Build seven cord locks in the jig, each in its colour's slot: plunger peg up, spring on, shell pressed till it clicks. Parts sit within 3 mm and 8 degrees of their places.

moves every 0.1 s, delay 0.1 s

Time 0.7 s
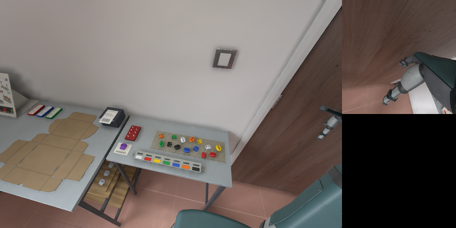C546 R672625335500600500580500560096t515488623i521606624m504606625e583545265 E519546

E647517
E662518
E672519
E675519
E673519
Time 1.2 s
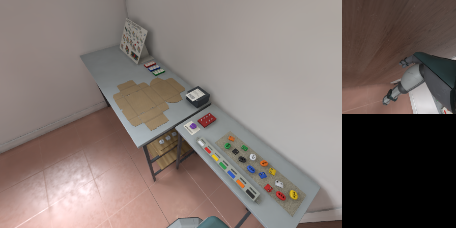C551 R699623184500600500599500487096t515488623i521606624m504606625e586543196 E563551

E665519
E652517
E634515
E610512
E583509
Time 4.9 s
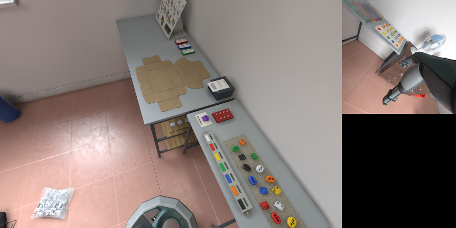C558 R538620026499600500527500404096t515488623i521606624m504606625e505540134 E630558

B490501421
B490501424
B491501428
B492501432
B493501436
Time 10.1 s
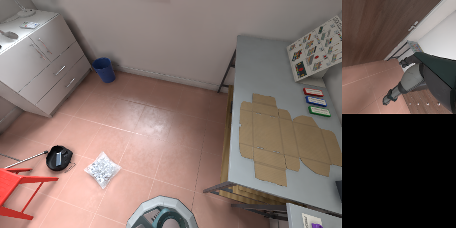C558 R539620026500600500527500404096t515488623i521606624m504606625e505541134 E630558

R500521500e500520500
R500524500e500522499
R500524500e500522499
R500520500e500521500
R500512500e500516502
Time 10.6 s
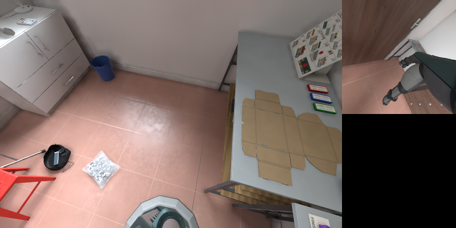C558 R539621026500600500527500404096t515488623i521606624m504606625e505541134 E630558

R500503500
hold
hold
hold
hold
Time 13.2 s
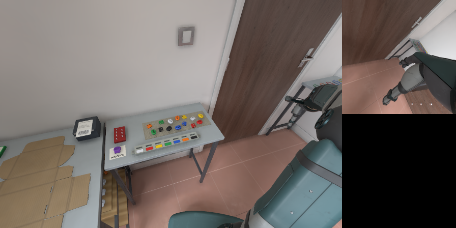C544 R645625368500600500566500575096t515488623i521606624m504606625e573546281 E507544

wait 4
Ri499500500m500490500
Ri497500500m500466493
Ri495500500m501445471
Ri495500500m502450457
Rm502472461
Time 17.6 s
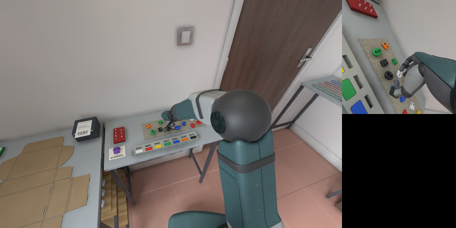C544 R493656385516598511443500582019t516523606i517571608m506543574e529547292 E507544

R471525539495511509500
R481531526497508506500
R490521512
R496508504
hold
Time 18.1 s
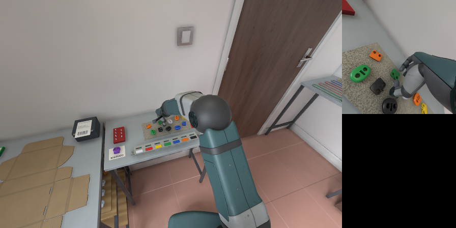C544 R482668399506600502455501589019t516523606i517571608m506543574e521562308 E507544

hold
R502504506500501501500
R503509512500502501500
R503512510
R502511504
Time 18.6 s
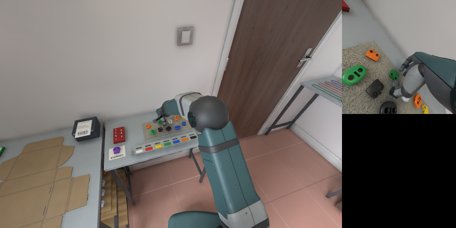C544 R482670402506600502457500590019t516523606i517571608m506543574e521564310 E507544

R501506500
hold
hold
Rt501505500i501495500
hold
Ri501495500
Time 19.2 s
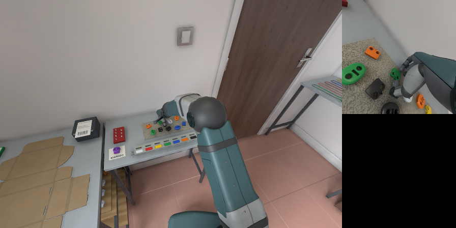C544 R482672403506600502457500590018t517524606i517570608m506543574e521566311 E507544

Ri500495500
Rt500501500i500495500
Rt500497500i500499500
Rt500500499i501498498m500500498
Rm500500497
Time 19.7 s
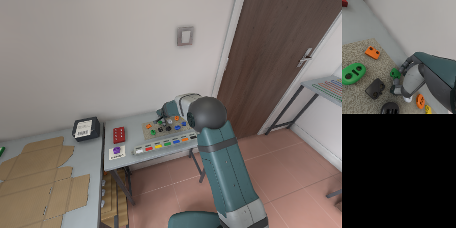C544 R482672403506600502457500590013t517526607i518564608m506543574e521566311 E507544

R500500500501498499500t500503499i500496499m500500497
R497500499505489493500m500500497
R494499499509478487500m500500497
R493500498512473483500m500500497
R494500498514473483500m500500497
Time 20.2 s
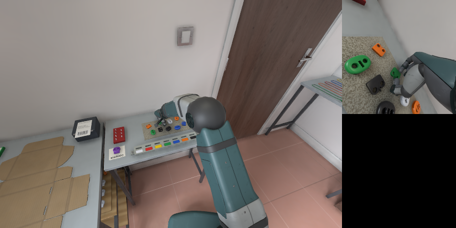C544 R481672403517598514439499579011t518527607i518564608m506544569e520566311 E507544

R495500498517474484500
R496501498520476485500i501497498
R497501498522478486500t500501499
R498501498522481487500
R499500499515489492500
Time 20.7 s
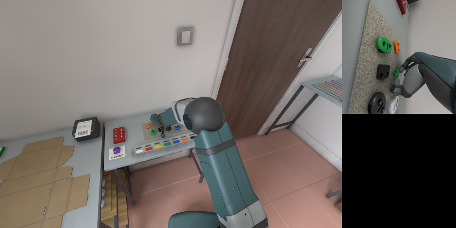C544 R479671403527578556410500544011t518527606i518564608m506544567e518564308 E507544

Ri500497499
hold
Rm500500501
Ri500498500
Rt499500500i500499500m500500501
R500501500499501501500t500499500i500501500m500500499
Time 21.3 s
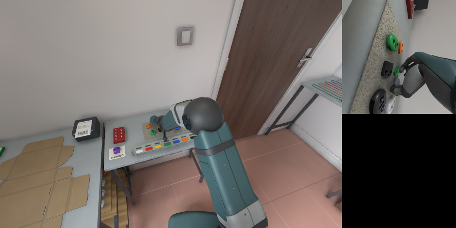C544 R479671404527572564408500539011t518527606i518564608m506544568e517564308 E507544

Rt500496500i500503500m500500499
R500499501500500500500t500494501i500506500
R500492501501499499500t498489502i498514500m500500503
R500485499498501501500t498491501m500500505
R500486495485511509500i499508500m500500506
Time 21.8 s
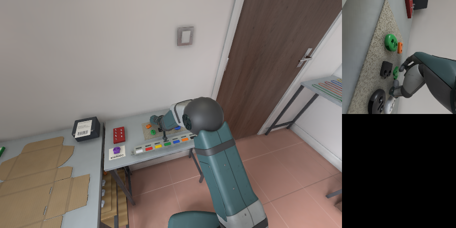C544 R479670404527572564408500539021t517521607i517570608m506543567e518564308 E507544

R500491491472523516500t500499499
R500497489468532522500m500500503
R499501489473535523500
R499501493484524515500
hold
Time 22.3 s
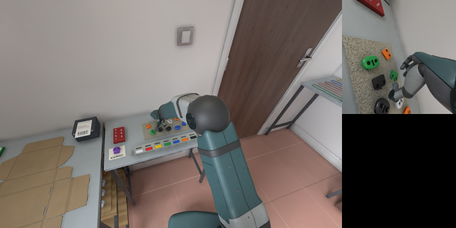C544 R479667397518597518432499574030t516516607i516578608m506543574e519561306 E507544

hold
R500500500500500500500
hold
R500502501
R501507507
R502513513499503501500
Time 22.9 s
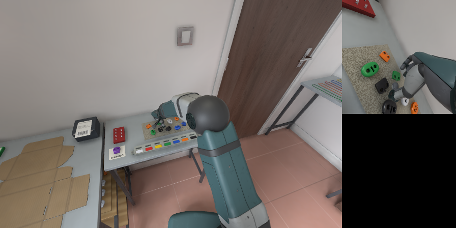C544 R479668398515598512439500579029t516516607i516578608m506543574e519562307 E507544

R502512510496511507500
R502508504493520513500
R502503500492527518500
R502501500492532522500
R502500499494533525500
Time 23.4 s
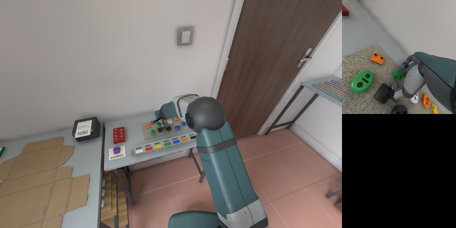C544 R479672400492600498473500596029t516516607i516578608m506543574e520565310 E507544

R502500499497533526500
R502501499500531528500
R502501499503529530500
R501502499507526532500
R501502499509522531500
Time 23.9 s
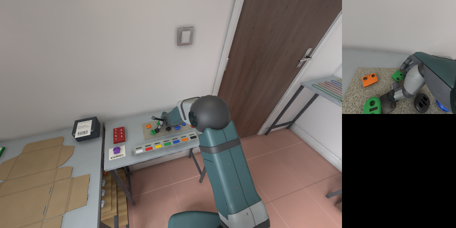C544 R477672400449585513524499597029t516516607i516578608m506543574e521564309 E507544

R501501499506513520500
hold
hold
R501500500501500500500
hold
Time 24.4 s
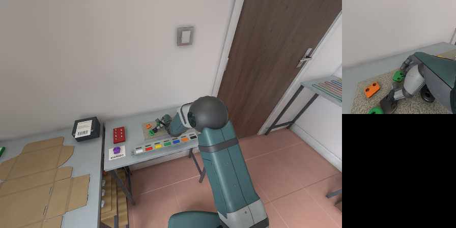C544 R477671400434569528539500592029t516516607i516578608m506543574e521565310 E507544

hold
Rt500504500i500496500
Rt500505500
Ri500495500
Rt501504500i501495500
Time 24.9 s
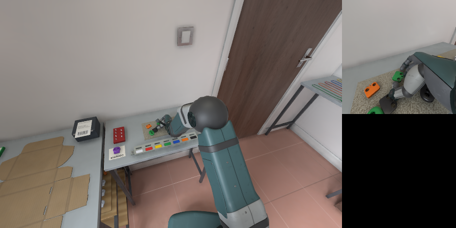C544 R477671400434569528539500592023t516520607i516574608m506543574e521565311 E507544

Ri501495500
Ri501495500
Rt500501500i501495500
Rt500502500i500495500
Rt500503500i500495500
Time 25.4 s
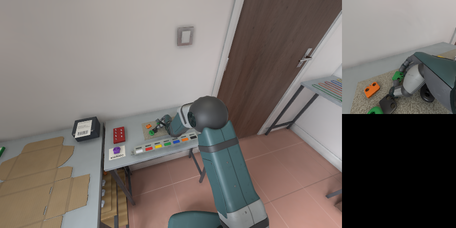C544 R477671400434569528539500592017t517523607i518567608m506543574e521565311 E507544

Rt500504500i500495500
Rt500500499i500499499
Rt500501498i501498498m500500498
R500500501m500500497
R500493501t500503499i500497499m500500497
R500486500499498497500m500500497
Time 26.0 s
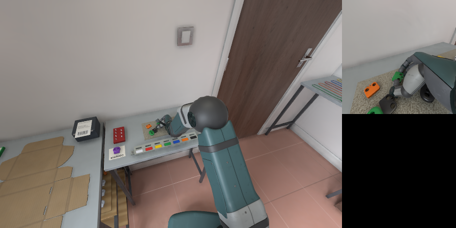C544 R477671400434569528539500592015t517524606i518566608m506543573e521565311 E507544

R499487499495490484500
R499493499491480470500
R499496499491472464500m500500498
R499498499494467465500
R499498499499463467500
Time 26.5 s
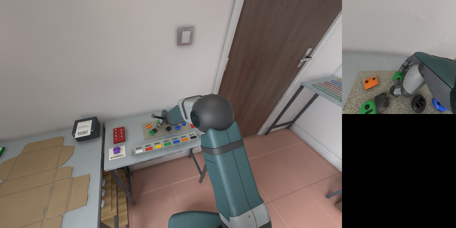C544 R478668399458591506514499599015t517525607i517566608m506543569e522561307 E507544

R499499499503461469500
R499499498507460472500
R498500497511459474500
R498500497515459475500
R499500497519460476500
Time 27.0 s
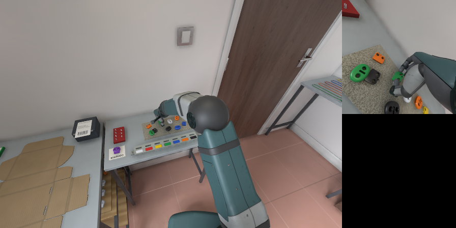C544 R479668398516598509440502580015t517525607i517566608m506543568e519562307 E507544

R499500497523463478500
R499502497527466479500i501495498
R500506497524475484500
R500508497519484490500
R500506499510492495500
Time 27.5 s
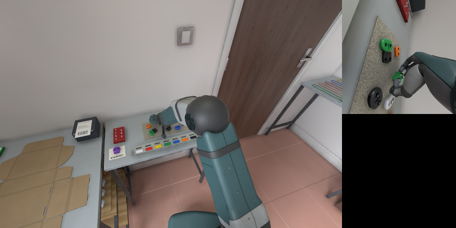C544 R480668399529577557408506539015t517525607i517566608m506543568e518560305 E507544

hold
hold
R500501499500500500500
hold
R500500500
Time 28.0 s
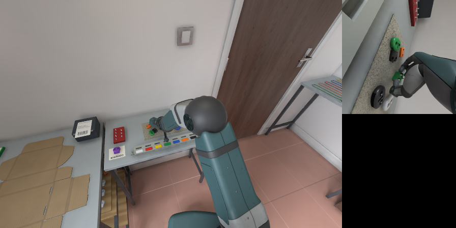C544 R479669399528570566406507532015t517525607i517566608m506543568e518561305 E507544

R501500500500500500500i500496499
Rt500501500i500499500
Rt500499500i500501500
Rt500496501i500503500
Rt499494500i499506500
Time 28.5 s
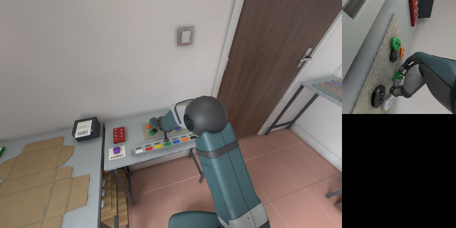C544 R480669399528570566406507532015t517525607i517567609m506543568e518561305 E507544

Ri499508499m500500503
Rt499497499m500500504
Ri500503499m500500505
R500500501498502501500
R500498502487512508500m500500502
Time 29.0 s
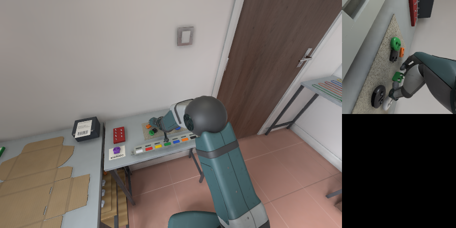C544 R480669399528571565406507533025t516519607i516575608m506543573e518561305 E507544

R501495504475523516500
R501494504472531520500
R502497503475535522500
R502499503479538524500
R502499502483539525500
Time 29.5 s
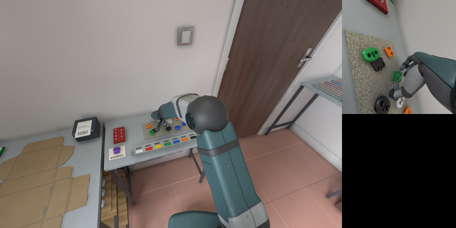C544 R480669399521596518431502572025t516519606i516575607m506543574e519562307 E507544

R502498502488539526500
R502499502491537525500
R501500501495524516500
hold
R500499500500501501500
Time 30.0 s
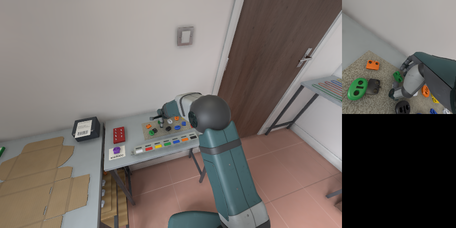C544 R479669398487599497481501598025t516519606i516575607m506543574e521562308 E507544

hold
R501500500500502502500t501506500i501494500
R501501500500512510500t501512500i501488500
R502501500499522518500i501488500
R503501499500527524500i500495500
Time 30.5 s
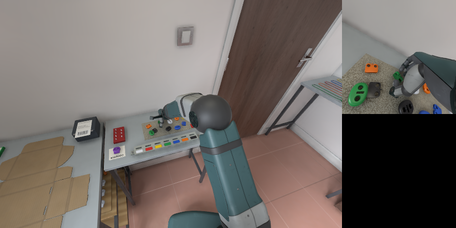C544 R479668399477597499492499600014t517526607i517567608m506543574e521562308 E507544

R503503499503526526500t500501500
R503504499506524527500t500495499i501498499m500500499
R503504499507520526500t500498500i500498500m500500501
R503503499505512517500t500502500
R501502499502505507500
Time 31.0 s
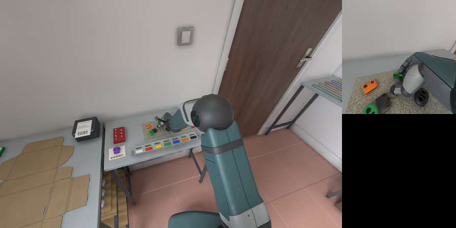C544 R479669399440576522534499594010t517528606i518563607m506543574e522562308 E507544

R500500500t500500499i500499500
Rt500502499i500497499m500500498
Rt500500499i500499500m500501500
Rt500501500i500498500
Rt500504501i500496501
hold
Ri500495500
